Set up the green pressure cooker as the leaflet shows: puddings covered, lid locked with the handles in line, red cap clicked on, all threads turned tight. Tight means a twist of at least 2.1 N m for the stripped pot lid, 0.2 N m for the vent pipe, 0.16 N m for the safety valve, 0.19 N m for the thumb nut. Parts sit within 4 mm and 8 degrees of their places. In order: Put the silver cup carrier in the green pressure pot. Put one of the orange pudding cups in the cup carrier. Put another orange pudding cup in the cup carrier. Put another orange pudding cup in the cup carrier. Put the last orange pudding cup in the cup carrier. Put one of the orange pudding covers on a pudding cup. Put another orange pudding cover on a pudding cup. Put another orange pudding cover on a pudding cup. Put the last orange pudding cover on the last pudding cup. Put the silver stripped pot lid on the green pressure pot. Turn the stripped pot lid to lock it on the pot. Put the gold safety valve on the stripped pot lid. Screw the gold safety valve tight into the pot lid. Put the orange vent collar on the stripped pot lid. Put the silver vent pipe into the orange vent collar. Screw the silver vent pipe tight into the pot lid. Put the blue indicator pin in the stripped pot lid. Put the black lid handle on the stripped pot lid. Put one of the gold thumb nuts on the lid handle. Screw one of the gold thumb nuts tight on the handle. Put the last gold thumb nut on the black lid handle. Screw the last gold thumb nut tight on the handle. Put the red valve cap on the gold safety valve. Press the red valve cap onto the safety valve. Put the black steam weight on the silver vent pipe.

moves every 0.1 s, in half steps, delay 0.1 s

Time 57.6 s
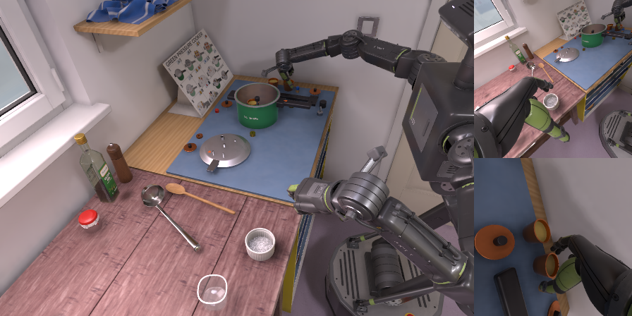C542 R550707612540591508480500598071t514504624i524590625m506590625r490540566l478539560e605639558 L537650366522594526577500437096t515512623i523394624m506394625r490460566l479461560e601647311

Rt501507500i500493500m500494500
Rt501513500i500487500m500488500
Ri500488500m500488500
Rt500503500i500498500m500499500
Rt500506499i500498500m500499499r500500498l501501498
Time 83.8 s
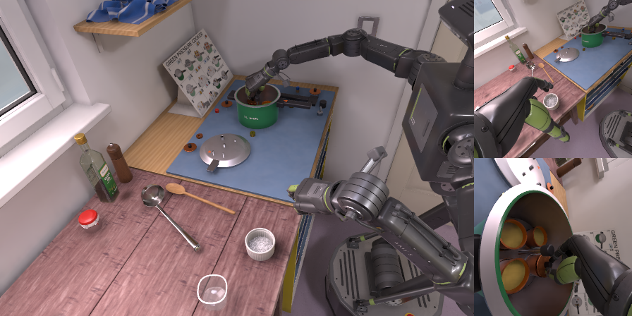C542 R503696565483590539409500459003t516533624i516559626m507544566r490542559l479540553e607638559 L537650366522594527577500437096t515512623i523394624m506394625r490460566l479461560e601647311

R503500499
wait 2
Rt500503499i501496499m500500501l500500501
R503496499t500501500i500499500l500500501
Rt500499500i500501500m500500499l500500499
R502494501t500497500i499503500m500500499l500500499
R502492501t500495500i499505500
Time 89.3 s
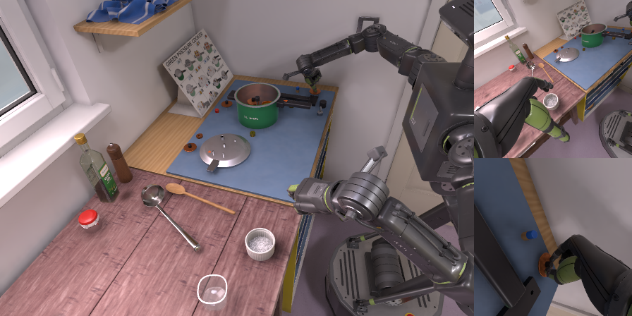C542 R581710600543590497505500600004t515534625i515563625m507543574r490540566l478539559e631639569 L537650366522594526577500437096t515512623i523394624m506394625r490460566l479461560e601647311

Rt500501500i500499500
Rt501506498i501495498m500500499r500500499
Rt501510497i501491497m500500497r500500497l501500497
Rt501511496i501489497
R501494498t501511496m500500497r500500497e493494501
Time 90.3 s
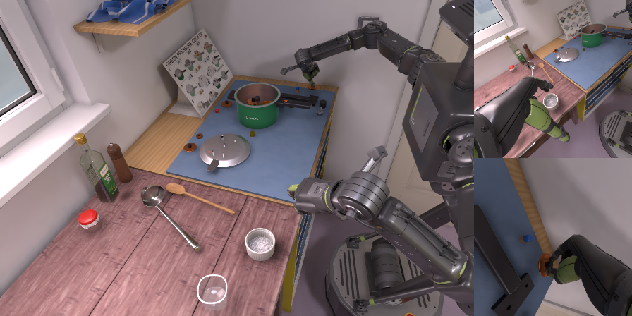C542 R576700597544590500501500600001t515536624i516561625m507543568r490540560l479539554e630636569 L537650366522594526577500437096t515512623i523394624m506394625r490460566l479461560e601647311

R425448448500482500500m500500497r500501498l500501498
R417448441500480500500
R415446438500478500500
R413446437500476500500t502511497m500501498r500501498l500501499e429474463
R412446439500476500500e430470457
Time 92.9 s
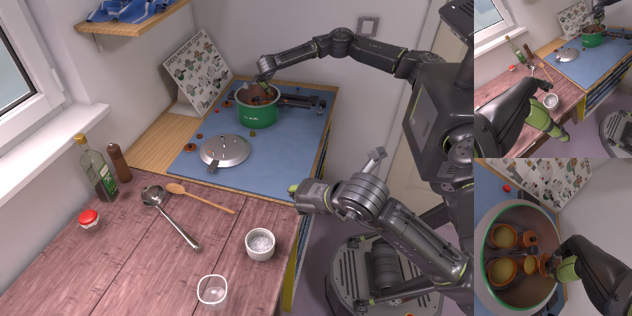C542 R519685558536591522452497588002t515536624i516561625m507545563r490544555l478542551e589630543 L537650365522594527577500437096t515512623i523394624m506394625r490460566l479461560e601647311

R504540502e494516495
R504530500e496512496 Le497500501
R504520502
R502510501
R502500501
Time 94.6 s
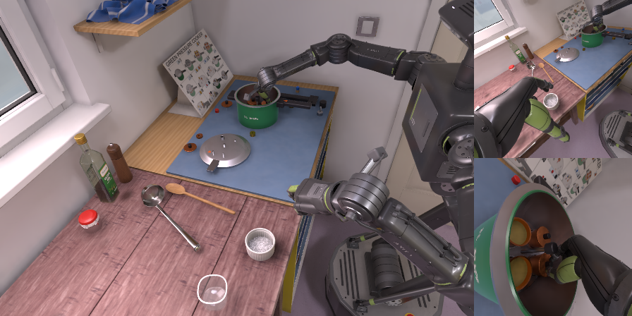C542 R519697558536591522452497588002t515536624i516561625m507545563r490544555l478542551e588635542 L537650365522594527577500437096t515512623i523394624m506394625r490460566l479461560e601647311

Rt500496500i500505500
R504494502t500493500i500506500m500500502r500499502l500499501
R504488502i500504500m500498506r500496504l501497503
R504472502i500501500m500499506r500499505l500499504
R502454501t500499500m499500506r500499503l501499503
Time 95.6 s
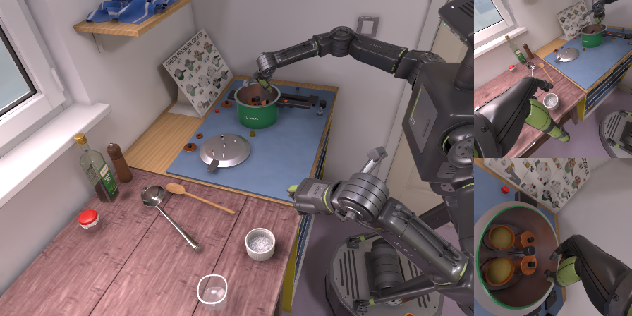C542 R519681558536591522452497588013t515528624i516567626m507544571r490540565l479539559e589628543 L537650365522594527577500437096t515512623i523394624m506394625r490460566l479461560e601647311

R502452501m500500502e499476493
R504470502e498486495
Rm500500502
hold
hold
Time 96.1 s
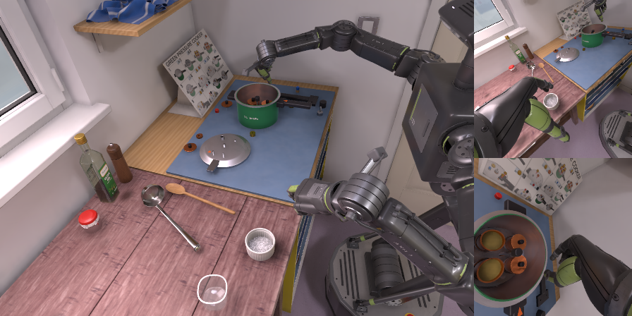C542 R519671558536591522452498588012t515528624i516566625m507544573r490540566l479539559e590623542 L537650365522594527577500437096t515512623i523394624m506394625r490460566l479461560e601647311

B500497504
B501487514
B502474529
B503462544
B504452555
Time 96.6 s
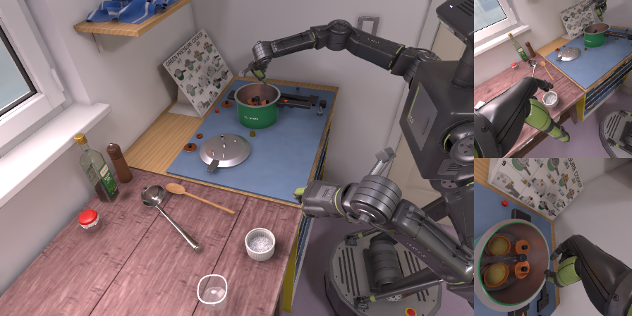C542 R512671556534591525447497585012t515528624i516566625m507544574r490540566l479539559e586623545 L542651365520594528581500442096t515512623i523394624m506394625r490460566l479461560e607647314

B506445562
B507442566
B506443566
B506447561
B505454553
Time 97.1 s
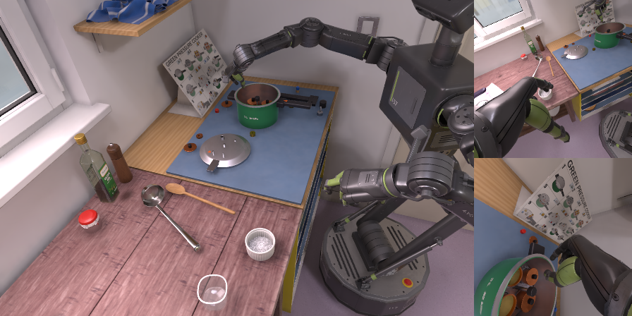C542 R490671553529591531430498571012t515528624i516566625m507544574r490540566l479539559e562623556 L560650373513594531592500460096t515512623i523394624m506394625r490460566l479461560e636647337

B504464542
B502476528
R505494494 B501489513
hold
hold
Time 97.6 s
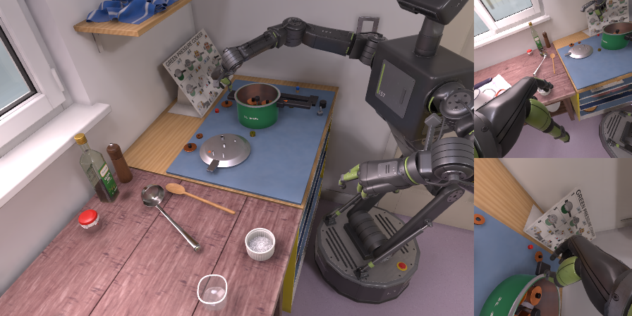C542 R476672547524591535421498561012t515528624i516566625m507544574r490540566l479539559e546623560 L570650378509594533596500474096t515512623i523394624m506394625r490460566l479461560e651647354

hold
hold
hold
hold
hold
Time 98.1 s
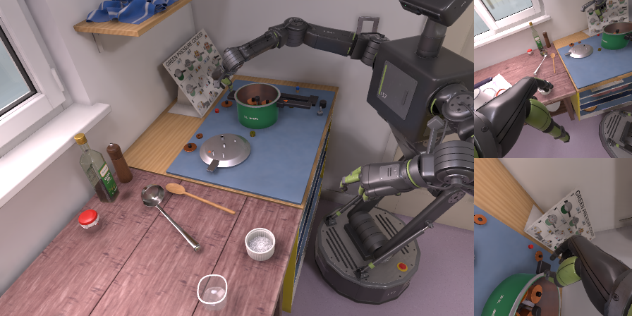C542 R476671546524591535421497561012t515528624i516566625m507544574r490540566l479539559e547623560 L570650377509594533596500473096t515512623i523394624m506394625r490460566l479461560e651647353

hold
hold
R501488516496488503500t500496500i500503500
R499484533494474504500t500495500i500505500
R500498549489464504500i499504500
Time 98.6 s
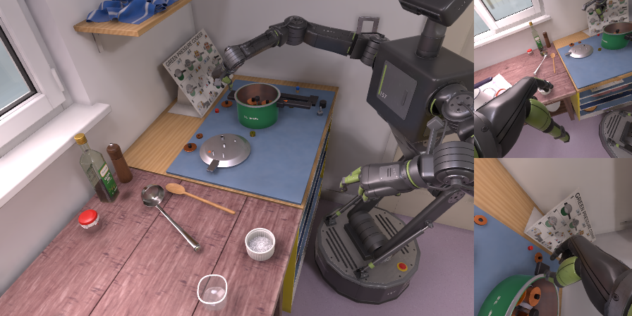C542 R476670548521591535417497556015t515526624i516568625m507544574r490540566l479539559e548622563 L570650377509594533596500473096t515512623i523394624m506394625r490460566l479461560e651647353

R499518557487454505500
R497532565484448505500
R497538570483442503500
R497542574481438502500
R495544573479438498500
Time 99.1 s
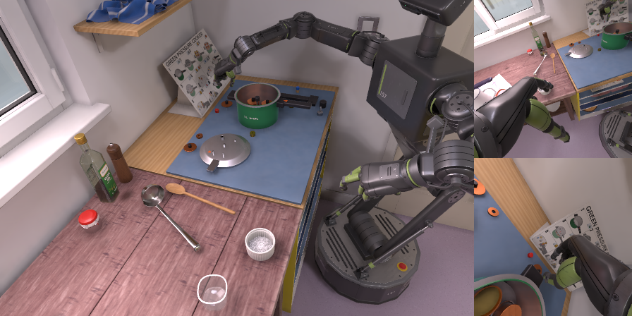C542 R474677564502596528401499511019t515523624i515571625m507544574r490540566l479539559e560627588 L570650377509594533596500473096t515512623i523394624m506394625r490460566l479461560e651647353

R494548571481442497500e541528544
R493552564483446498500e523526525
R495558555486456497500e509526509
R496558545490464497500
R497552530494476499500
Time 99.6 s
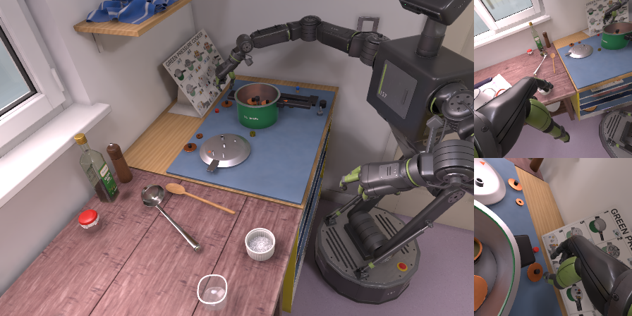C542 R472692581495599512407500463019t515523624i515571625m507544574r490540566l479539559e570635599 L570650377509594533596500473096t515512623i523394624m506394625r490460566l479461560e651647353

R499544515496486500500
R502526505
hold
hold
hold
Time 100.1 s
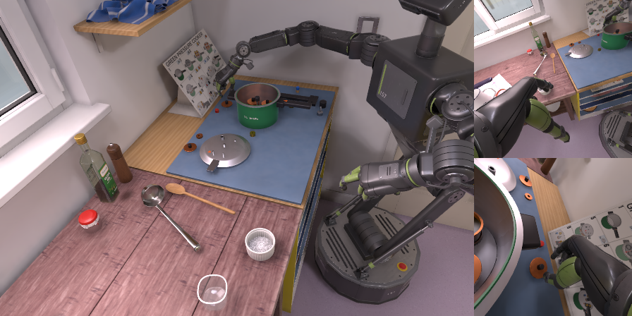C542 R471700584495599508411499455019t515523624i515571625m507544574r490540566l479539559e569640597 L570650377509594533596500473096t515512623i523394624m506394625r490460566l479461560e651647353

hold
hold
R501496498
R502496496
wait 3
R503512499501500498500
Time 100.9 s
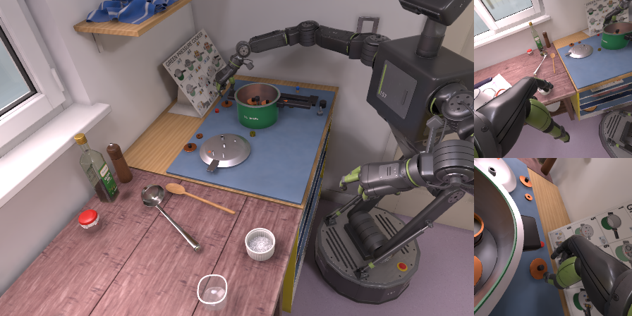C542 R471700583495599509411499455019t515523624i515571625m507544574r490540566l479539559e569640597 L570650377509594533596500473096t515512623i523394624m506394625r490460566l479461560e651647353

R503528499
R501534498
R502530501
R504526502
R502520501
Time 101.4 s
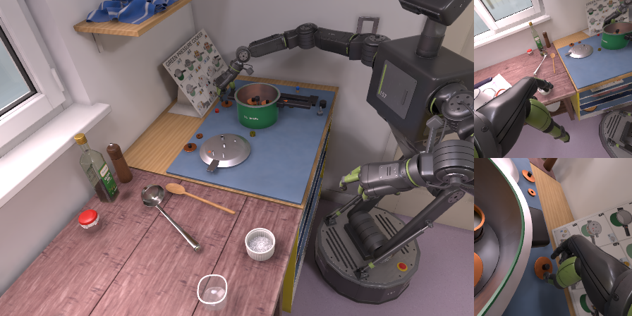C542 R471707583496599509411500455019t515523624i515571625m507544574r490540566l479539559e567643596 L570650377509594533596500473096t515512623i523394624m506394625r490460566l479461560e651647353

R503510499
hold
hold
Rt500506500i500495500
hold
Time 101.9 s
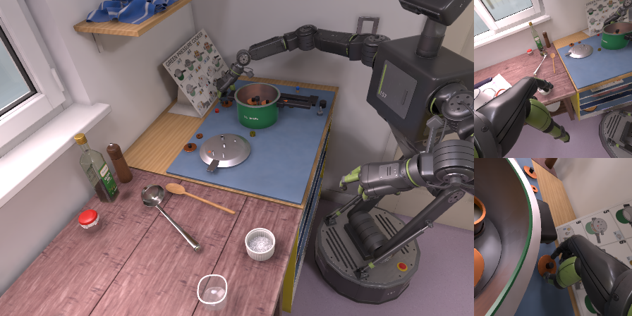C542 R471710583495599509411500455019t515523624i515571625m507544574r490540566l479539559e567644596 L570650377509594533596500473096t515512623i523394624m506394625r490460566l479461560e651647353

Rt500506500i500494500
Rt500505500i501494500
Rt500504500i501494500
Rt500504500i501494500
Rt500505500i500494500
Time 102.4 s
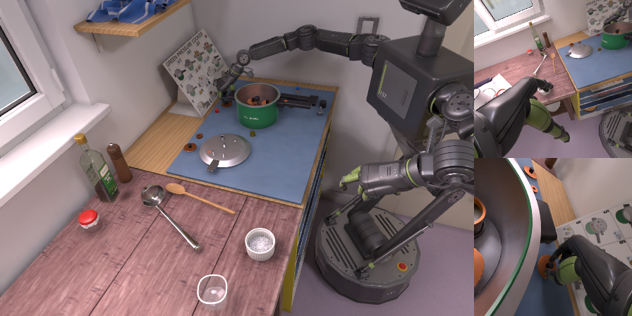C542 R471710583495599509411500455006t515531625i516561626m507544574r490540566l479539559e567644596 L570650377509594533596500473096t515512623i523394624m506394625r490460566l479461560e651647353

Ri500494500
Rt500502499i500497499
R502498501t500507497i501493497m500500498r500500498l500501499
Rt501511496i502489495m500500497r500500497l500500497
Rt501512496m500500497l501500497
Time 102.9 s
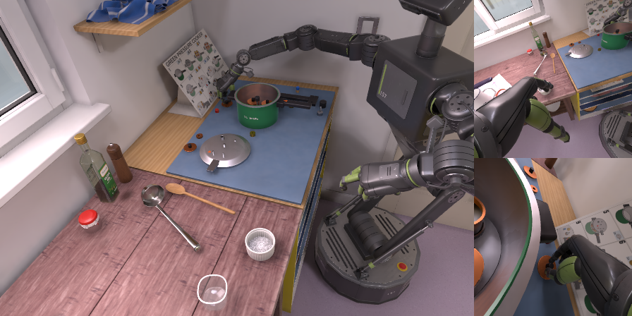C542 R471710583495599509411500455003t515533624i516558625m507544573r491540565l479539559e567644596 L570650377509594533596500473096t515512623i523394624m506394625r490460566l479461560e651647353

R503492499m500500497r500500497l501500497
R503470499m500500497r500500497l501501498
R502446501m500500497l500500498
R502428501t501511497m500500497r499500497l500500498
R503416499e507466508
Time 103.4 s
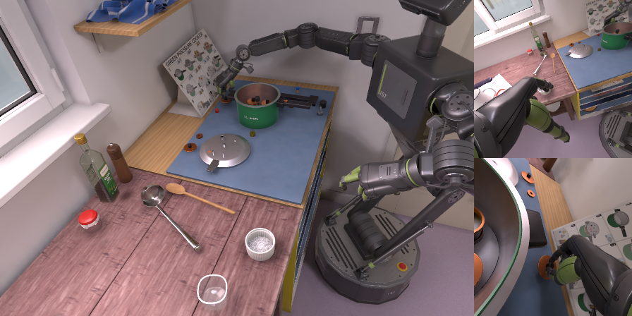C542 R471704583495599509411500455002t515534624i516558625m507544569r491540561l479540555e568642597 L570650377509594533596500473096t515512623i523394624m506394625r490460566l479461560e651647353

R508406493500508500500m500500497r500501497l500501498e507462508
R512402484500518500500e513462511
R523422471501534498500m500500497r500501498l500501498
R534442459501550498500
R538460450500560500500m500501497r499501499l500501499
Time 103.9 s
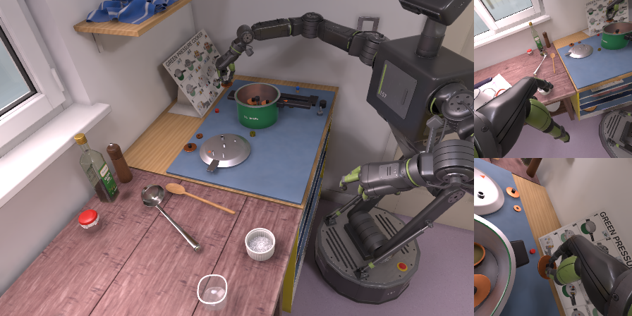C542 R474681580497599510405500468002t515534624i516558625m507544565r490541558l479540552e572633600 L570650377509594533596500473096t515512623i523394624m506394625r490460566l479461560e651647353

R540472446500566500500
R541480444500568500500
R539480443500568500500r500502499
R537482447500566500500e466476465
R536484449500562500500e459472456
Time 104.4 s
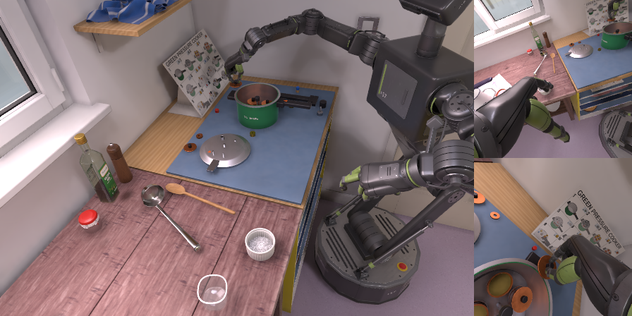C542 R485674565503599510404500528003t515534624i516558625m507545562r490542557l478541551e571628598 L570650377509594533596500473096t515512623i523394624m506394625r490460566l479461560e651647353

R536488453498558499500
R535490457499554497500
R529494463499546497500
R525500468499540497500
R520512477500532500500
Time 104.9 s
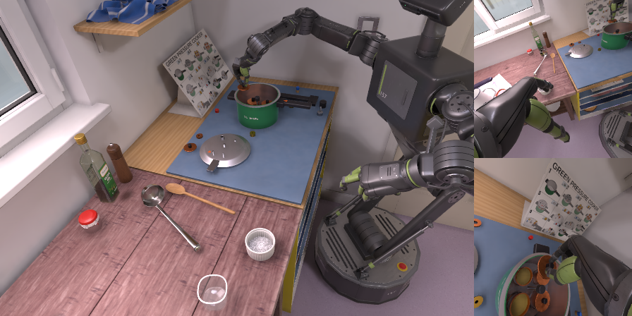C542 R493671553507600507430500572003t515534624i516558625m507545562r490543556l478541551e561623588 L570650377509594533596500473096t515512623i523394624m506394625r490460566l479461560e651647353

R515522483500522500500
R509518491499512497500
hold
R502500501
R504500502500500500500
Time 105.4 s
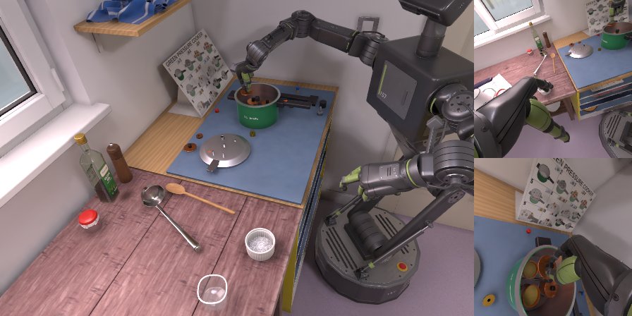C542 R496674548509599505445500583003t515534624i516558625m507545562r490543556l478541551e557624583 L570650377509594533596500473096t515512623i523394624m506394625r490460566l479461560e651647353

hold
hold
R499510502
R496526503
R499540502e496510498
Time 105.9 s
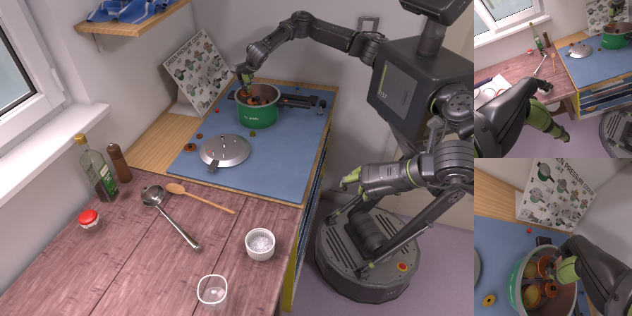C542 R496676548509599505445500583003t515534624i516558625m507545562r490543556l478541551e557625583 L570650377509594533596500473096t515512623i523394624m506394625r490460566l479461560e651647353

R501548503499500502500e496512498
R502552501
R502554501
R502548501
R501542503
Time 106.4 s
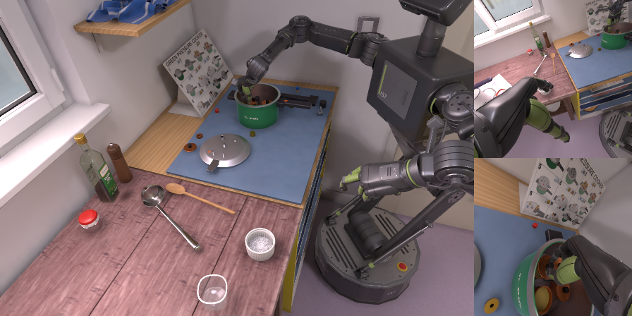C542 R496690548508600505445500583003t515534624i516558625m507545562r490543556l478541551e556629582 L570650377509594533596500473096t515512623i523394624m506394625r490460566l479461560e651647353

R501532503
R502522501
R502510501
hold
hold
